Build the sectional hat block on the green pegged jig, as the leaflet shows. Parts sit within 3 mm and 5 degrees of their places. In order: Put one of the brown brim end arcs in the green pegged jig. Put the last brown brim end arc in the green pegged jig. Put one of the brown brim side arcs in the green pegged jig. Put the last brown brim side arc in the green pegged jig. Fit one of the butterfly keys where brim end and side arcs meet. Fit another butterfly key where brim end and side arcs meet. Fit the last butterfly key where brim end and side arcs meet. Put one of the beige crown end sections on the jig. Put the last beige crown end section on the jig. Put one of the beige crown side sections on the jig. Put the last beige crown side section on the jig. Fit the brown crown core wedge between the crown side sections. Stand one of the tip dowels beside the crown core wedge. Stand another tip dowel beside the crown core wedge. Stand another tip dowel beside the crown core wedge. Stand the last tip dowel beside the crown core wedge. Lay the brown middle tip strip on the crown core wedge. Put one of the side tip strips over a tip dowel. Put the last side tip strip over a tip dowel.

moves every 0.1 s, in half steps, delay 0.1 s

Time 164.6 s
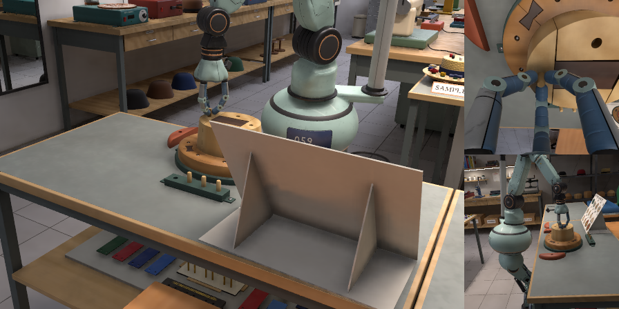C523 R487610590497600500549501413014t500484646i513507647m488507647e541483614

Rt500495500i506504500m493504500
hold
hold
hold
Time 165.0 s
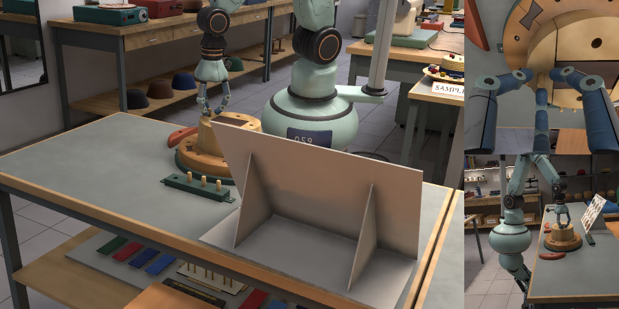C523 R487610590497600500549501413027t500479646i518510647m481511647e541483614

R500496500
R500478500
R499462492
R491466453
R480482409500500498500
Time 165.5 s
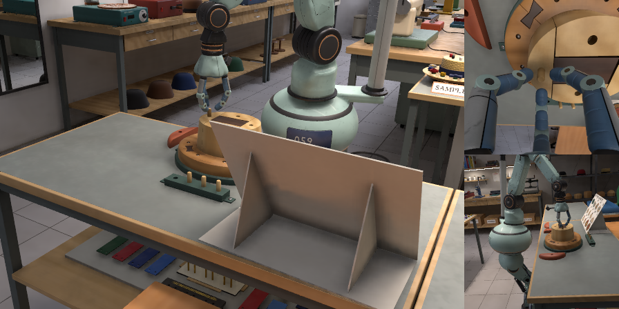C523 R486604588496600500549501413027t500479646i519510647m481511647e544482615

R473508378500500496500
R472530370
R474546372500498498500
R475558379498498498500
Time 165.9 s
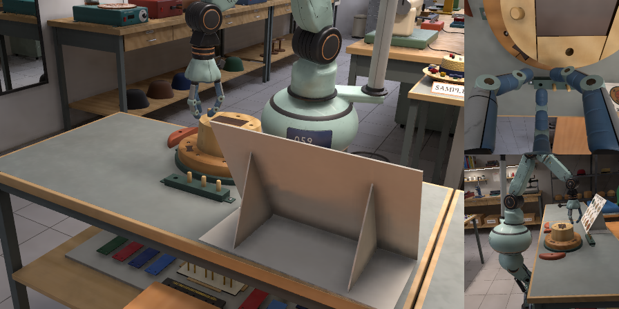C523 R480607562498600501549501413027t500479646i519510647m481511647e533492600

R478570391498500498500
R482578409
R488570442
R493550473
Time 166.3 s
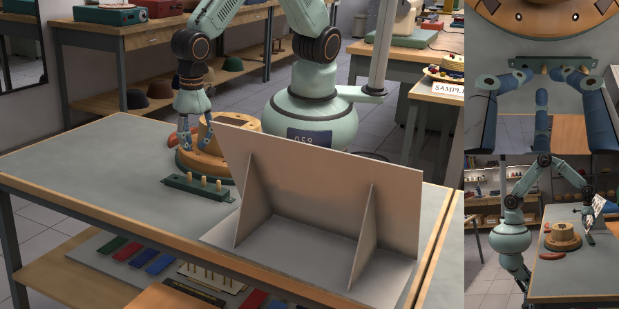C523 R476622541500600502549501413027t500479646i519510647m481511647e524507586

R497526492
hold
R500502500498500500500
hold
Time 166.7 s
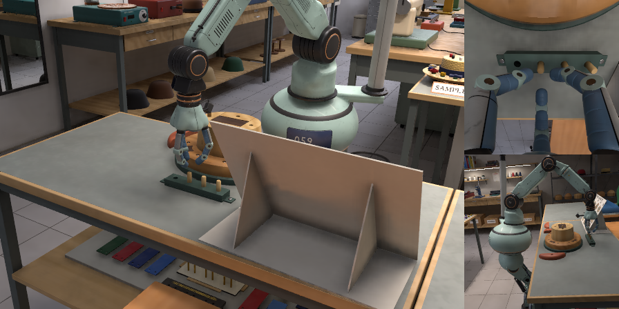C523 R475627538500600500549501413027t500479646i519510647m481511647e523509584

hold
R498512500
R498524500
R498534500
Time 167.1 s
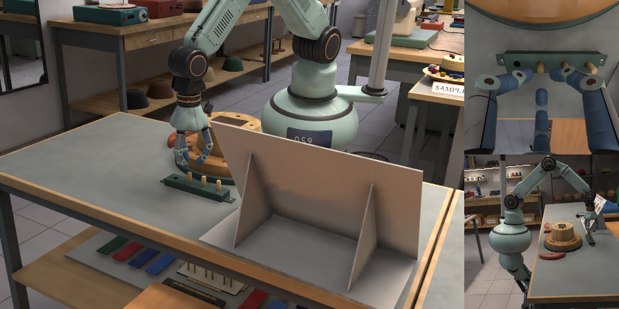C523 R475629538500600500549500413027t500479646i519510647m481511647e522511584

R498540500
R500534500
R500522500
hold
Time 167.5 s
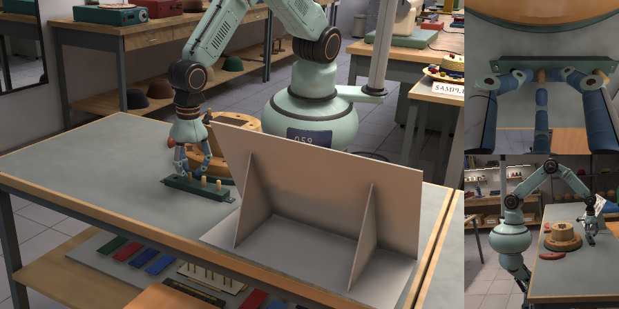C523 R475636538500600500549500413027t500479646i519510647m481511647e520515581

hold
R500500500
hold
Rt500504500i496498500m505497500
hold
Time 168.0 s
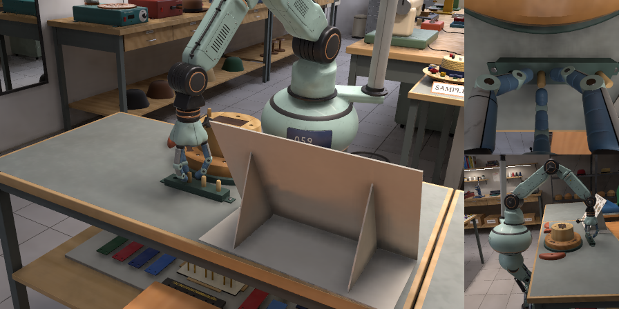C523 R475637538500600500549500413027t500479646i518510647m481511647e520515581

Rt500504500i495498500m505497500
Rt500504501i495497500m505497500
Rt500504501i495497500m505497500
Rt500505500i495497500m505497500
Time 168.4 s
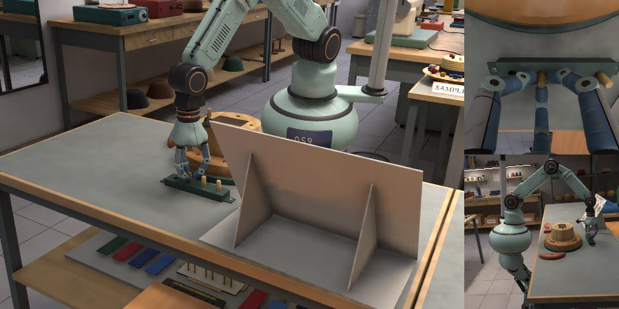C523 R475637538500600500549500413013t500485647i512507647m488507647e520515581

Rt500506500i495497500m505497500
Rt500502499i499499499m502499499
Rt500504497i495497496m506496496
Rt500506496i492495495m509495494
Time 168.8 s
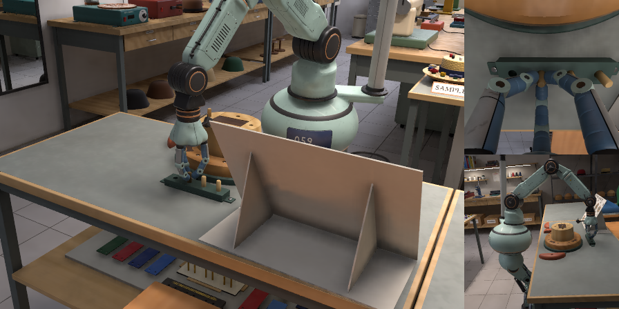C523 R474637538500600500549500413009t500487647i511506647m490506648e520515581

R500498500i492496496m508495495
R500488500m507496496
R500476502
R502456504
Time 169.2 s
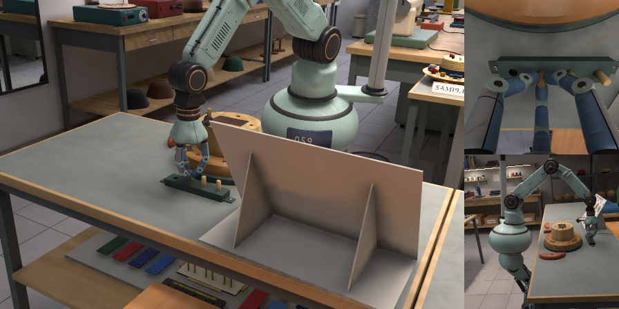C523 R475634538500600500549500413007t500487646i510506646m490506647e521513582

R503434506
R512416519
R522410535
R531412550
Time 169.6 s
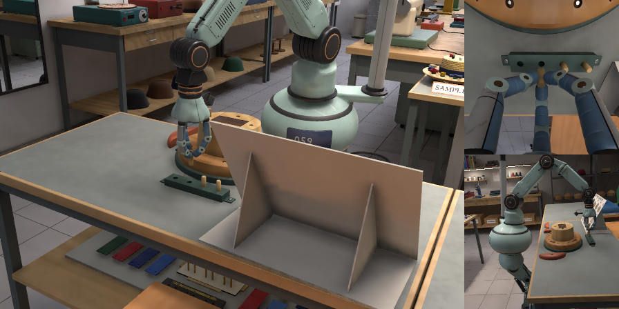C523 R477618543500600500549500413007t500487646i510506646m490506647e527502590

R537418562
R545430571
R548442578
R551460582
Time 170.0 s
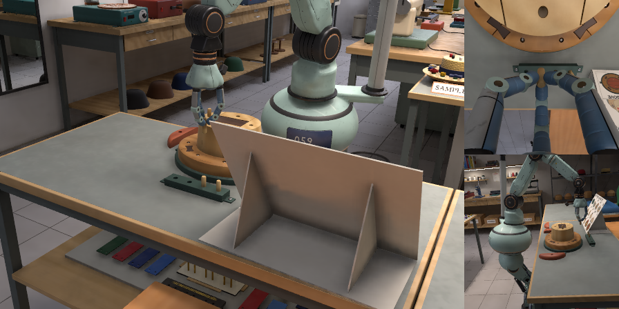C523 R487602558499600499549500413007t500487646i510506646m490506647e539488603

R549480582
R536506560
R520522534
R509520513
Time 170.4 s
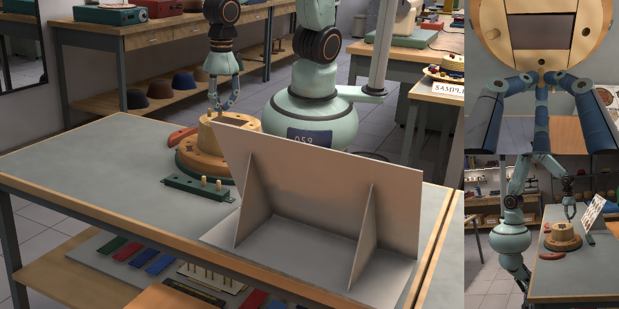C523 R495602571500600499549500413007t500487646i510506646m490506647e546483611

hold
hold
hold
hold
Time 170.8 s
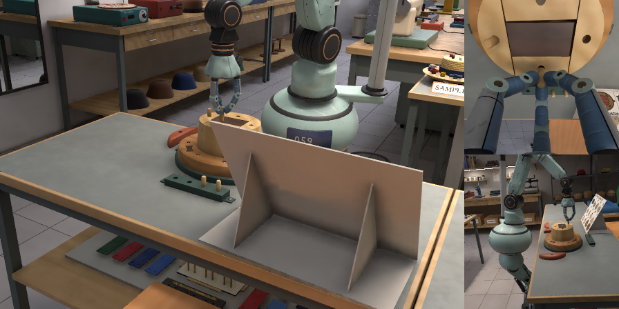C523 R495603571500600500549500413007t500487646i510506646m490506647e546483611

R498502498498500502500
R498504498
R500506498498498502500
R500510498
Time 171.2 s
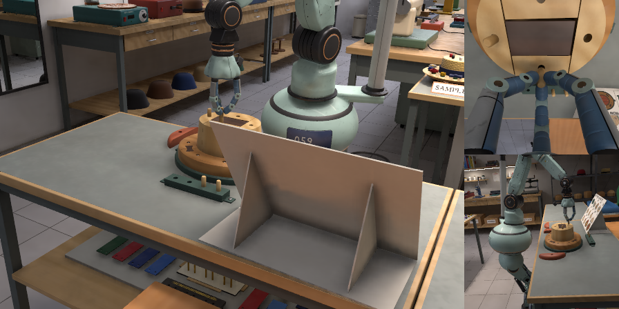C523 R495604571499600499550499413007t500487646i510506646m490506647e546483611

R500510500
R500510500
R500508500
R500506500
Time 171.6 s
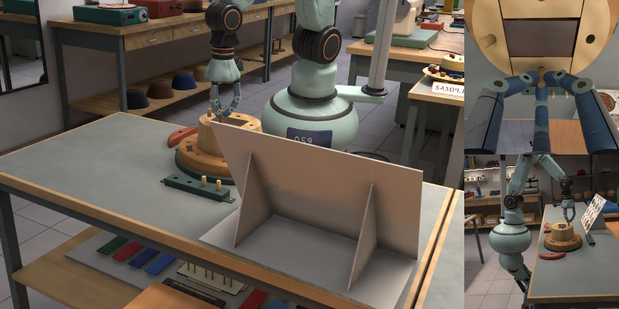C523 R495606571499600499550499413007t500487646i510506646m490506647e545484610

R500504500
R500506500
R500510500
R500512500
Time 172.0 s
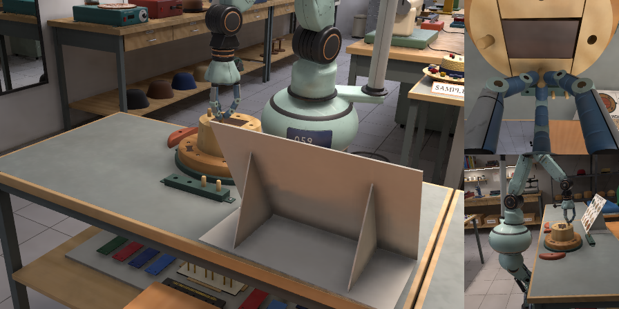C523 R495607571499600498550499413007t500487646i510506646m490506647e545484610

R500510500
R500510500
R500510500
R500508500
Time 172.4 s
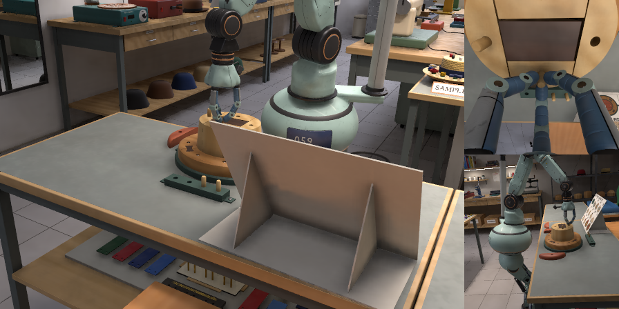C523 R495609571499600498550499413007t500487646i510506646m490506647e543485608

hold
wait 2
Rt500503499i497498498m504497498
Rt500499500i500499500m501500500
Rt500498500i502501500m498501500
